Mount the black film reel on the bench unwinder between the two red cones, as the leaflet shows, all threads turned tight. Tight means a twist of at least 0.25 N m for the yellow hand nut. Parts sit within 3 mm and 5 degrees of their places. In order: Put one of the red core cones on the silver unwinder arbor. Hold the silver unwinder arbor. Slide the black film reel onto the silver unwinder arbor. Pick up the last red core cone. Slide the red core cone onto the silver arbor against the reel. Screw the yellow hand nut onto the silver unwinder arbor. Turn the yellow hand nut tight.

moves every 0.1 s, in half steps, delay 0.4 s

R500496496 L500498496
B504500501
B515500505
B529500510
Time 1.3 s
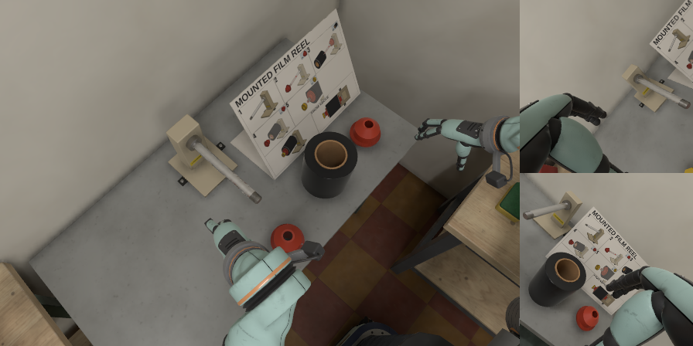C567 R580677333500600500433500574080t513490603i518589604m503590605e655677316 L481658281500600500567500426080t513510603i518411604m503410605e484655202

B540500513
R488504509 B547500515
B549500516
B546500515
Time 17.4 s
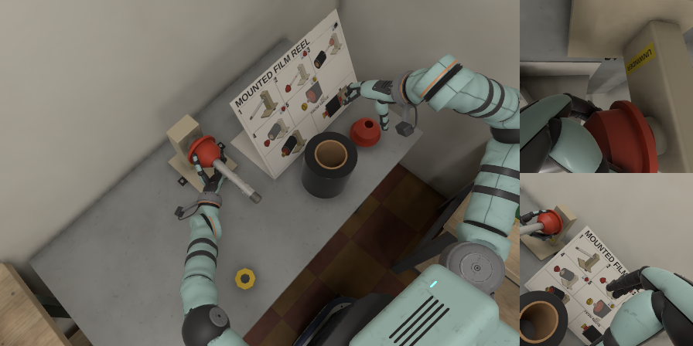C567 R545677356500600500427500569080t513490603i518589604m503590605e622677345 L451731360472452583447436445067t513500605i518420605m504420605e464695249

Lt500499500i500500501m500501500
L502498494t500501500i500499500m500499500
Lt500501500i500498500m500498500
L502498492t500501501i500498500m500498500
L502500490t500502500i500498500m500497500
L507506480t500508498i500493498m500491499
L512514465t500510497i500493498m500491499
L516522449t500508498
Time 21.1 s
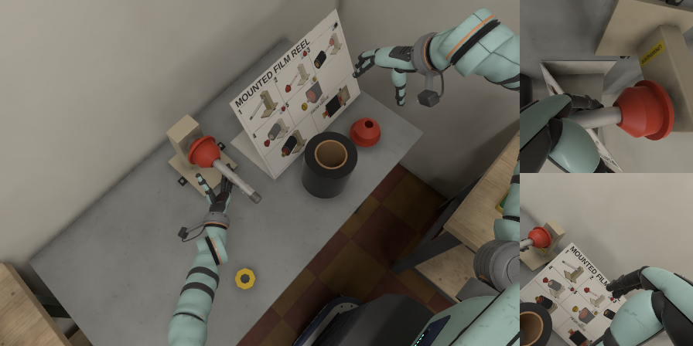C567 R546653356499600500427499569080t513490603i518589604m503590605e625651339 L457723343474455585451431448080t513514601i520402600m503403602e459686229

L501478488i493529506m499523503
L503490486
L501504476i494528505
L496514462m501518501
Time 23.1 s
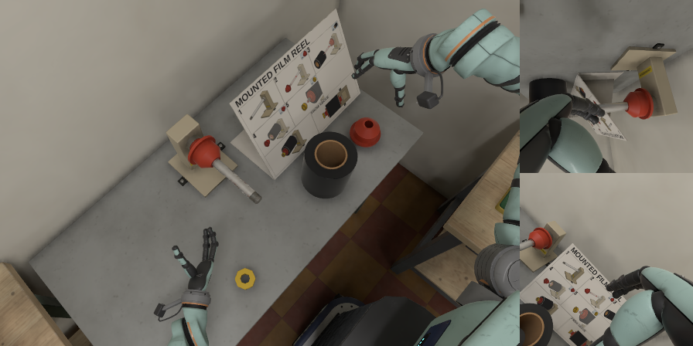C567 R546653355499600501427499569080t513490603i518589604m503590605e624651339 L449717298473454584449433447080t513514602i518408602m503407604e446675191

Rt500490495i500512494m500508496
Rt499484491i500517490m500515491
Rt499483488i500517488m500516489
Rt498488490i500514489
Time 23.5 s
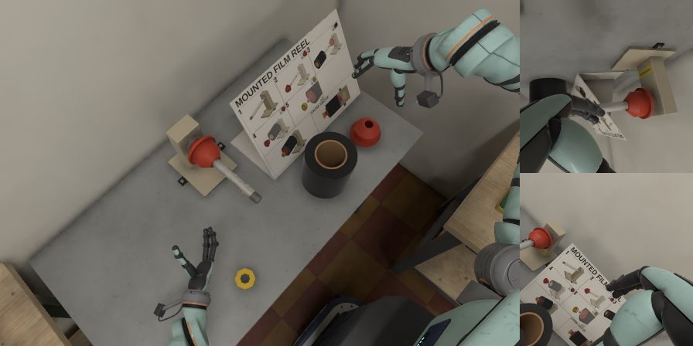C567 R546653355499600501427499569080t513489603i518589604m503590605e625651339 L449717298473453584449433447080t513514602i518408602m503407604e446675191

Ri500508492m500508493
Rm500505496
Rt501499498
R502500498500498500500t502502502i500495504m500496503
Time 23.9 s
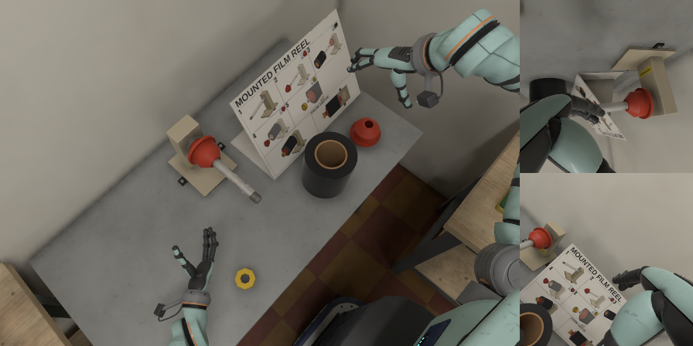C567 R546653355499600501427499569080t512472592i518606594m503606595e625651339 L449717298473454584449433447080t513514602i518408602m503407604e446675191

R500514502500488498500t502504504i500494505m500495504
R500532506500476496500t501504504i500494505m500495504
R500548510500462496500t501503503i500494504m500495504
R501560514502454494500m500496503
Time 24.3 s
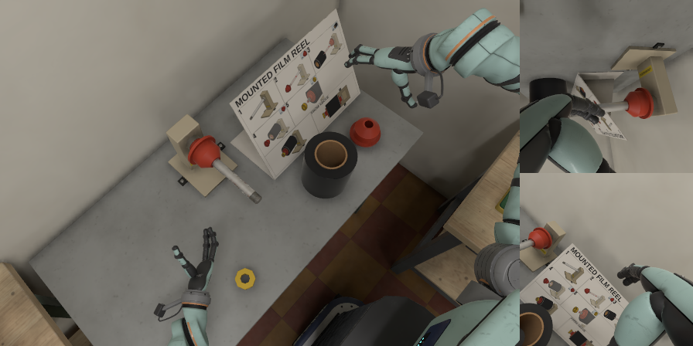C567 R546653355499600501427499568080t512470590i518610590m503610592e625651339 L449717298473453584449433447080t513514602i518408602m503407604e446675191

R501564516502452494500t500502501
R501564514500452494500t500503502
R501564512500452492500t500501501
R499564512502452492500t500504502i500495502m500497501
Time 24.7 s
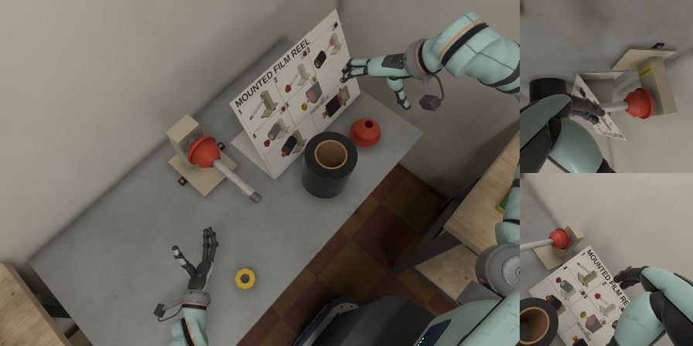C567 R546664357503600501411502546080t513474594i518602596m503603597e628657340 L449717298473454584449433447080t513514602i518408602m503407604e446675191

R499564514502450494500t500501500i500501500m500500501
R499564514502450492500t500504502i500497502m500498501
R501564512502452492500t500499500i500503499m500501500
R501564512502452494500t500499500i500501499
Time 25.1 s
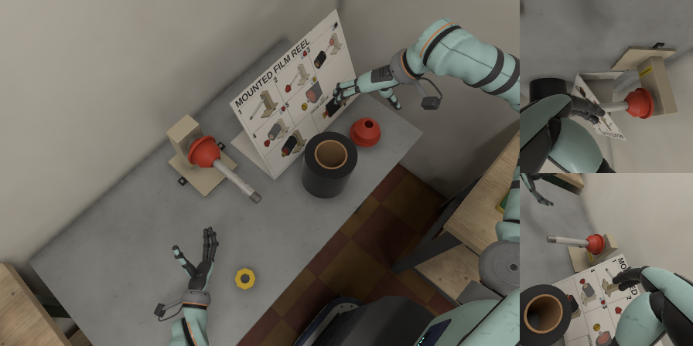C567 R545681362508600504400508506080t513477596i518599598m503601598e629664341 L449717298473454584449433447080t513514602i518408602m503407604e446675191

R501564512502452494500
R499564512502452492500
R499564512502452492500
R501564512502452492500
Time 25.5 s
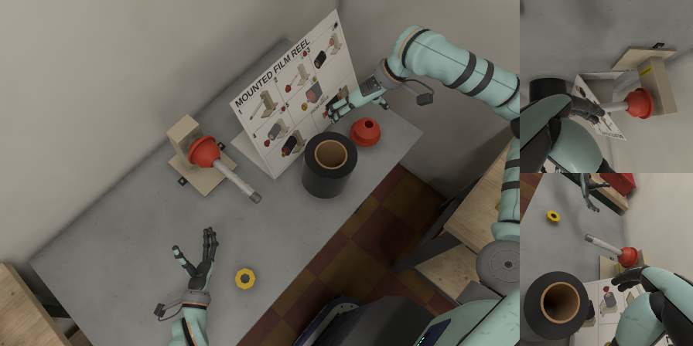C567 R545695365511599508405512473080t513478597i518600597m503601599e626672344 L449717298473454584449433447080t513514602i518408602m503407604e446675191

R501562512502452492500
R501560512502454492500
R500556508502468496500
R500546502502484498500
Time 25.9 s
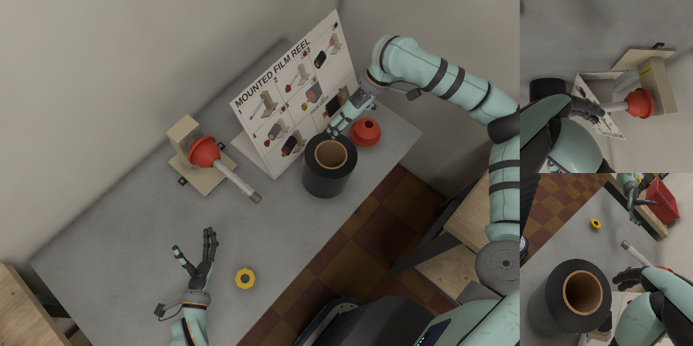C567 R545712369513598513425518436080t513477596i518601597m503601598e619680347 L449717298473454584449433447080t513514602i518408602m503407604e446675191

R502524498502494498500
hold
hold
R500496498500500500500
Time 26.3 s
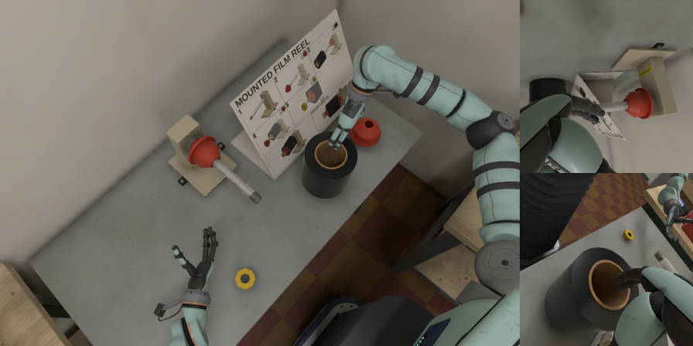C567 R545723371512598516440520422080t513477596i518601597m503601598e613687347 L449717298473454584449433447080t513514602i518408602m503407604e446675191

hold
hold
hold
hold
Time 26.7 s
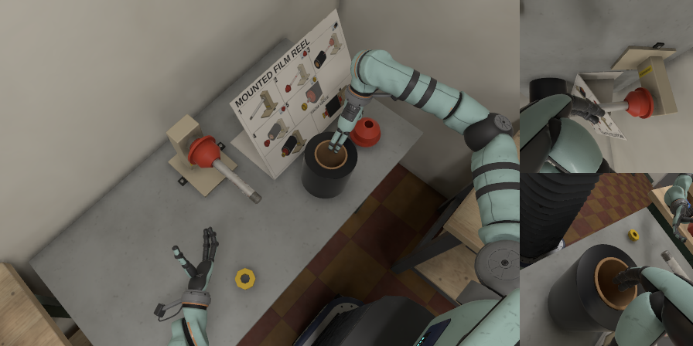C567 R545724371513598516441521422080t513477596i518601597m503601598e613688347 L449717298473453584449433447080t513514602i518408602m503407604e446675191

R502494496
R504492496
hold
hold
hold
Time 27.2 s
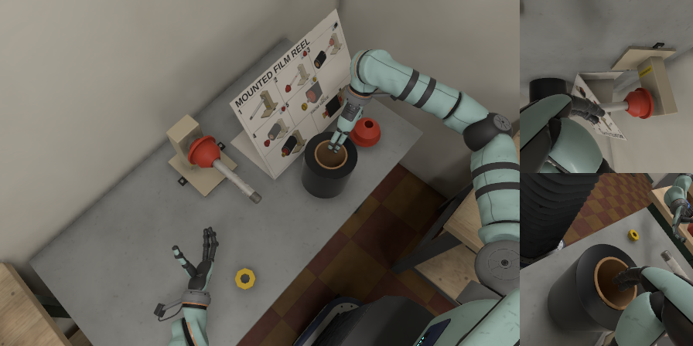C567 R545724371513598516441521422080t513477596i518601597m503601598e613687347 L449717298473454584449433447080t513514602i518408602m503407604e446675191

R500498498
R500504498
R500508496
R502508496
R502508498
R500508498
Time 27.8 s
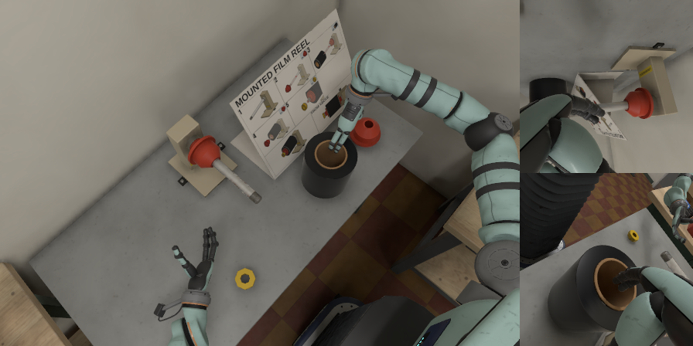C567 R545724371513598516441521422080t513477596i518601597m503601598e613688347 L449717298473454584449433447080t513514602i518408602m503407604e446675191

R500506498
R500506498
R500508498
R502508498
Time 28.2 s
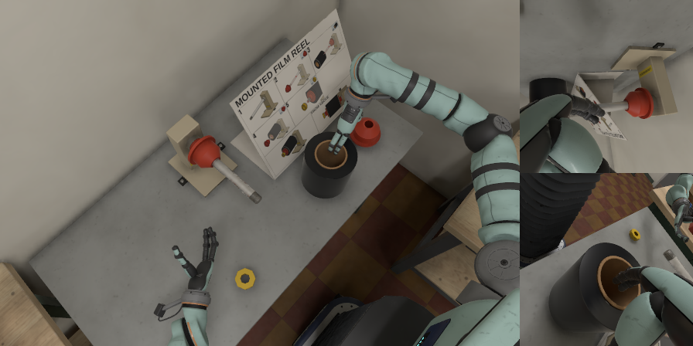C567 R545726371513598516441521422080t513477596i518601597m503601598e613689347 L449717298473453584449433447080t513514602i518408602m503407604e446675191

R502508498
R502508498
R500508498
R500508498
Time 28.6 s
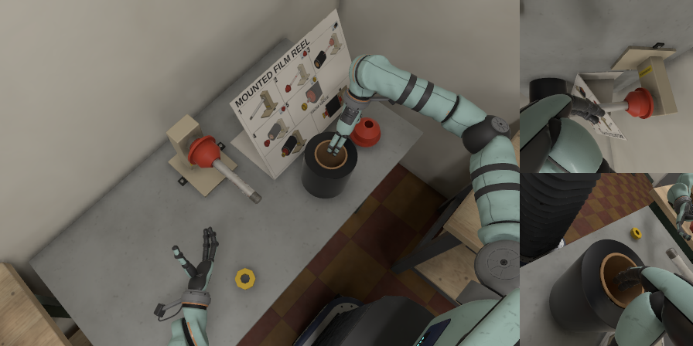C567 R545729371513598516441521422080t513477596i518601597m503601598e613690347 L449717298473454584449433447080t513514602i518408602m503407604e446675191

R502508498
R502506498
R500506496
R500508496
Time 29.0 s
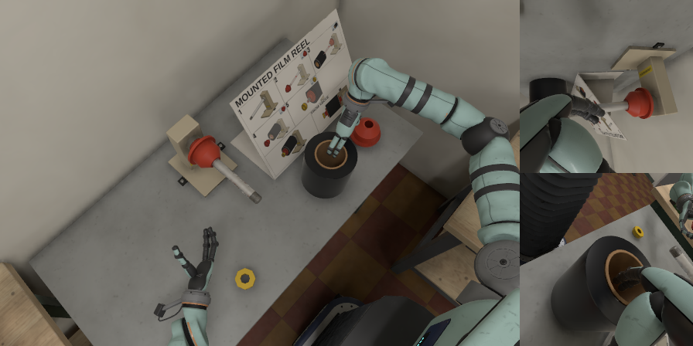C567 R545731371513598516441521422080t513477596i518601597m503601598e613692347 L449717298473454584449433447080t513514602i518408602m503407604e446675191

R500508498
R502508498
R502508498
R500508498
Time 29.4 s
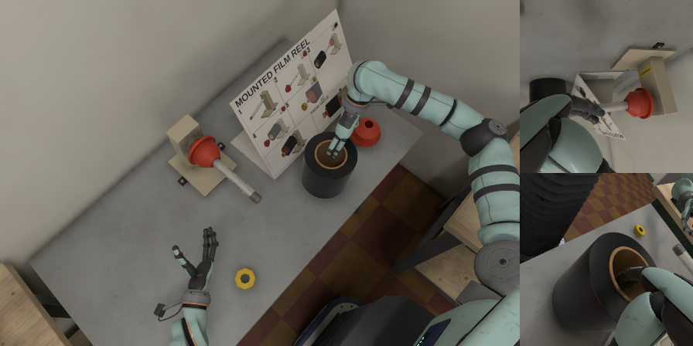C567 R545733371513598516441521422080t513477596i518601597m503601598e613693347 L449717298473453584449433447080t513514602i518408602m503407604e446675191

R500508498
R502508498
R502508498
R500508498
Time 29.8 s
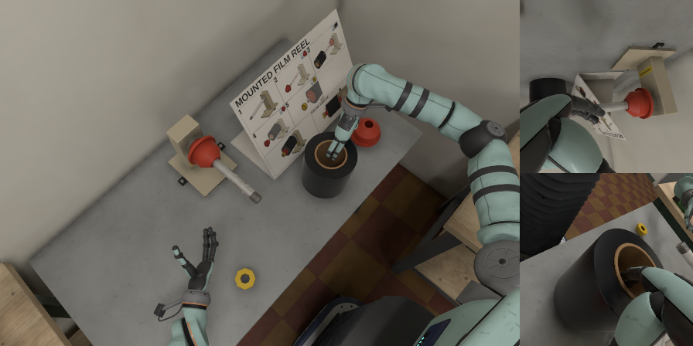C567 R545736371513598516441521422080t513477596i518601597m503601598e613694346 L449717298473453584449433447080t513514602i518408602m503407604e446675191

R500504498
hold
hold
Rt494500500i501494504m500495505
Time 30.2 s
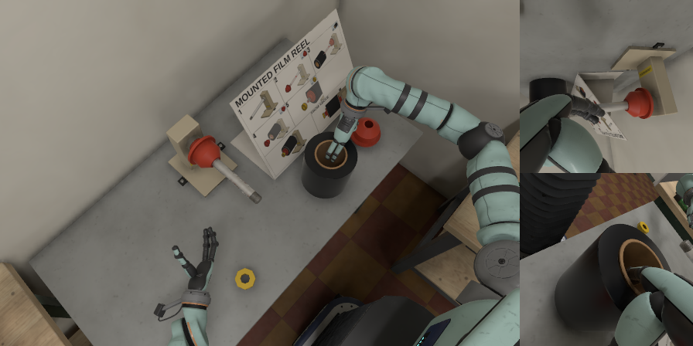C567 R545739371513598516441521422080t513477596i518601597m503601598e612696346 L449717298473454584449433447080t513514602i518408602m503407604e446675191

Rt488505502i501491505m500488504
R502498498t489513505i501486505m500485503
Rt491515505i501485505m499485503
Rt496518505i500485503m499488502
Rt500526506i500489503m500490503
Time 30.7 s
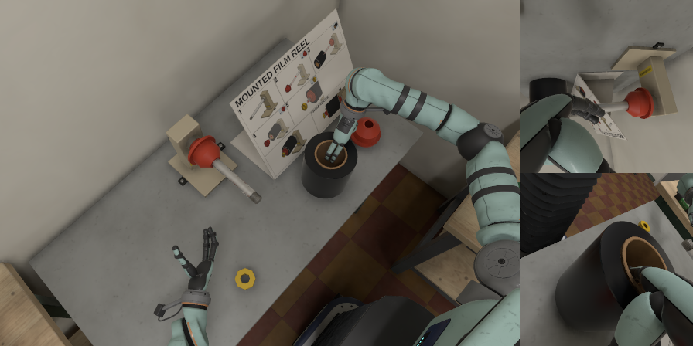C567 R545739371513598516441521422080t510477597i518599598m503600601e612696346 L449717298473453584449433447080t513514602i518408602m503407604e446675191

Rt502526505i498494503m500489502
Rt505529501i499496502m501489501
Rt506531498i499494500m501489500
Rt507530494i500490500m501488499
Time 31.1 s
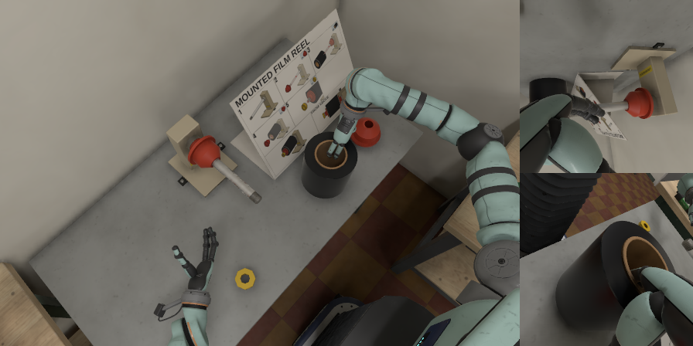C567 R545739371513598516441521422070t500498603i519580604m503581604e612696346 L449717298473453584449433447080t513514602i518408602m503407604e446675191

Rt508528490i500491500m500490499
Rt508526488
R502496498t507512496i500498500m500498500
Rt507511496i500489500m500493499
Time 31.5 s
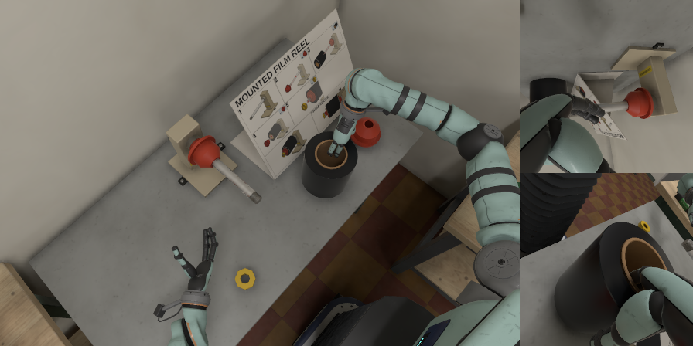C567 R545739371513598516441521422034t505529605i518575606m503575606e612696346 L449717298473453584449433447080t513514602i518408602m503407604e446675191

R500494496t507521490i499481498m500488498
Rt506525487i499478498m500486498
R500492496502500500500t506526486i499480498
R493484488508500496500m499488498
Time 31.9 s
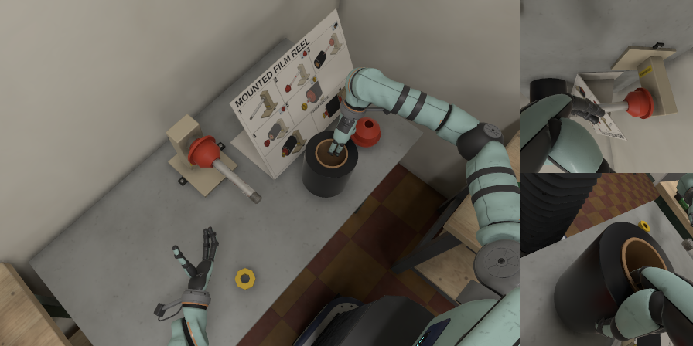C567 R545740371513598516441520422027t508535604i518575606m504576606e612696346 L449717298473454584449433447080t513514602i518408602m503407604e446675191

R487474481516498489500m499489498
R479466473523494485500t505526486
R470462465529492483500
R466462462531490480500
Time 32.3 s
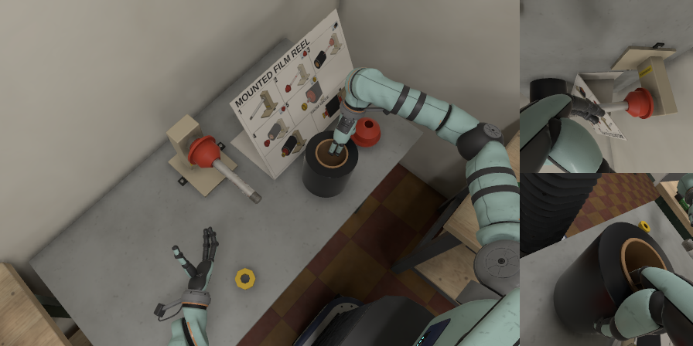C567 R545739371513598517441522422026t509535604i518573606m504574605e612695346 L449717298473454584449433447080t513514602i518408602m503407604e446675191

R464462460529488481500
R466466462529486483500
R468472461529482485500
R472476459527480487500
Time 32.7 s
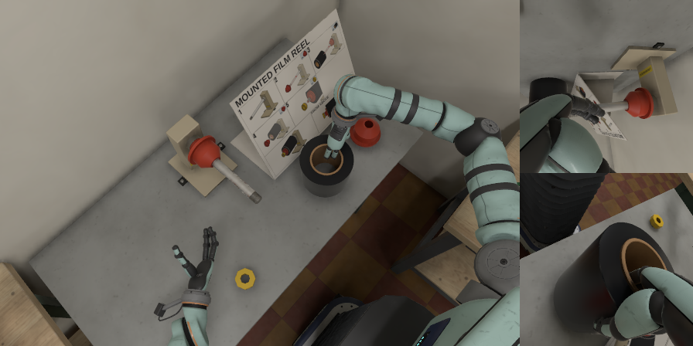C567 R539732365525589539451546426026t509535604i518573606m504574605e606690348 L449717298473453584449433447080t513514602i518408602m503407604e446675191

R474480459525478489500t505525487m500488498
R478484459526476491500
R482486459526474491500
R484488459526474493500
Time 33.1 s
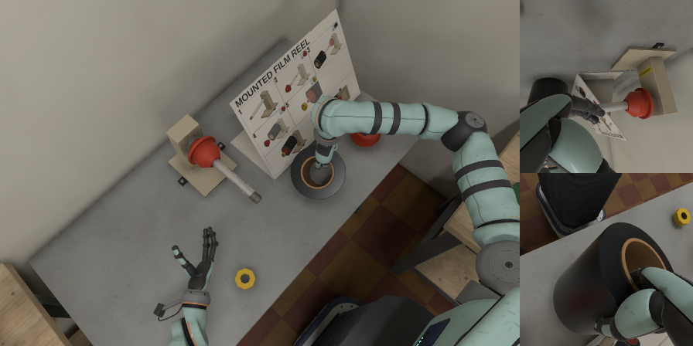C567 R531727357529574561467567433026t508536603i518574606m504574605e596685348 L449717298473454584449433447080t513514602i518408602m503407604e446675191

R486488459524474495500t504524487i500480498
R486478459520470495500e472498493
R486464461518468497500t505522489m499486498
R482446461512466499500
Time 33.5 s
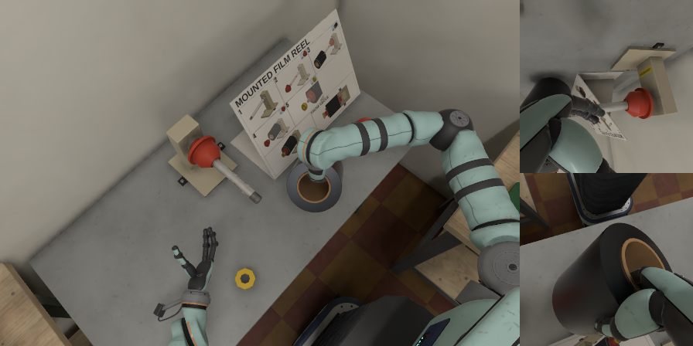C567 R526724349520558579485582444025t508536603i518574606m504575605e588683347 L449717298473454584449433447080t513514602i518408602m503407604e446675190

R480432461506466500500
R492432456506468500500
R506446456508472500500
R515474469506476502500
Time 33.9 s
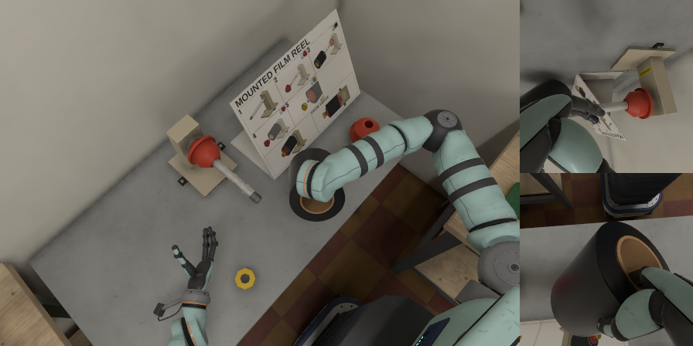C567 R522720343503546589498589454025t506538602i519575606m505576605e583680346 L449717298473454584449433447080t513514602i518408602m503407604e446674191

R519496487506482502500
R514502497504490500500
hold
R502492496t506520490m499484498
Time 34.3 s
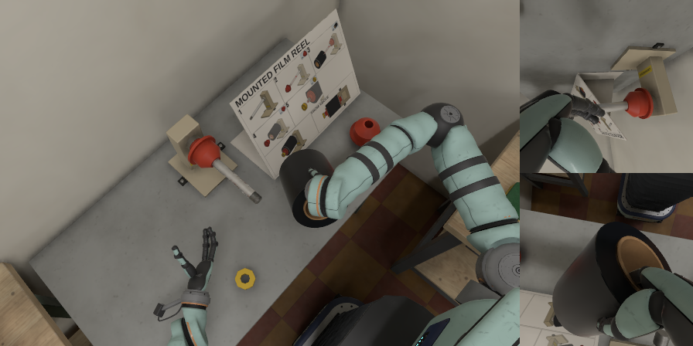C567 R520708334481541589508591460025t506538602i518575605m504576605e583674346 L449717298473453584449433447080t513514602i518408602m503407604e446674191

hold
hold
hold
R504492496
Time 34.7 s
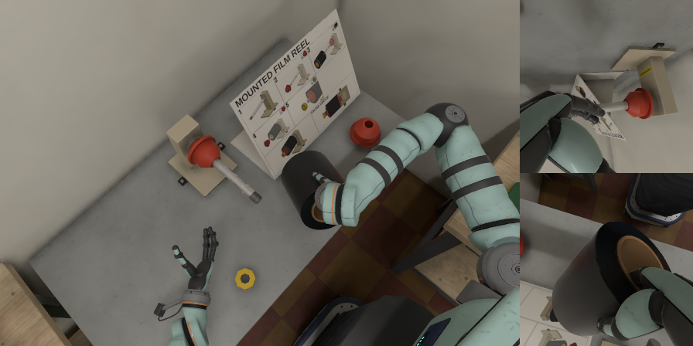C567 R522710334475539589511592463025t506538602i518575605m504577605e584676346 L449717298473454584449433447080t513514602i518408602m503407604e446674191

R504494496
hold
hold
hold
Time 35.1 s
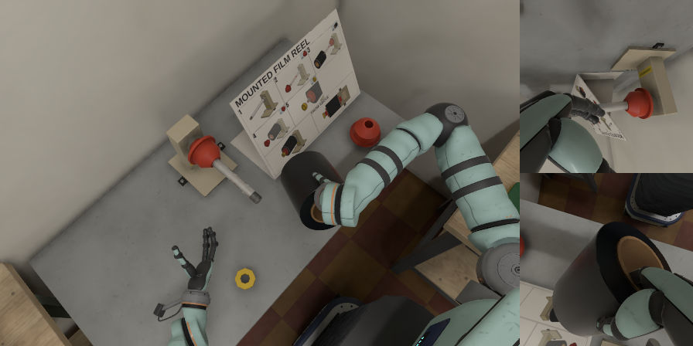C567 R522710334475539589510592463025t507538603i518575605m504577605e584676346 L449717298473454584449433447080t513514602i518408602m503407604e446674191

R504484494e502492500 L504490496e500512494
R506470494e508448494 L504476496e503524476
R504454494500500502500e512412489 L504460496e508522468
R504442492t509523487i499479498m499486498e511406485 L504446494e513512469
R504438494e509412484 L506442494e513504475
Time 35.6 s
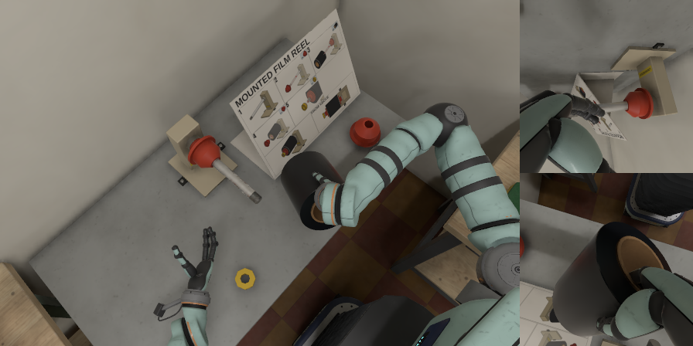C567 R522710334476539589511592463025t507538603i518575605m504577605e585675346 L449717298473454584449433447080t513514602i518408602m503407604e446675189

R504442496e507424486 L504448496e513496485
R502452498e505436488 L502458500e512492493
R500458498t506522488e503442488 L502464500e512488497
R502462498e502444490 L502468498e512484499
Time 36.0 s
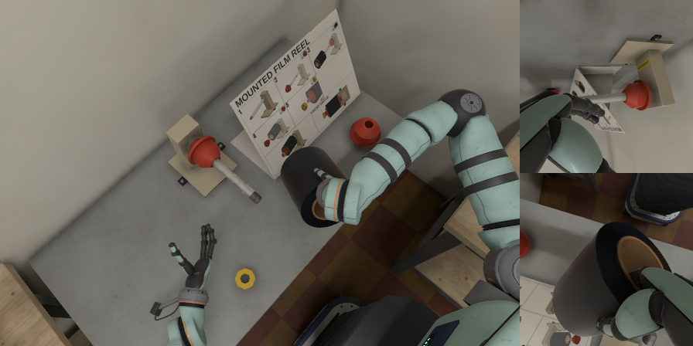C567 R523701333475538589510593463025t508538603i518576605m504577605e587655343 L449707298473453584449433447080t513514602i518408602m503407604e448677182

R502470496e502452490 L502476498e510486504
R502484496498500498500e498476494 Le506498504
R504494496t504522488e498494498
L502498498
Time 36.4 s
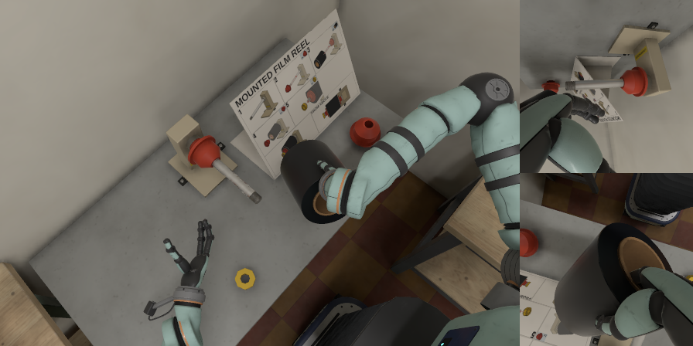C567 R522691334475538589510592463026t510538603i518576605m504577605e588641340 L449699298473454584449433447080t513514602i518408602m503407604e451674180

hold
hold
R495488474506494504500
R486486453512488507500
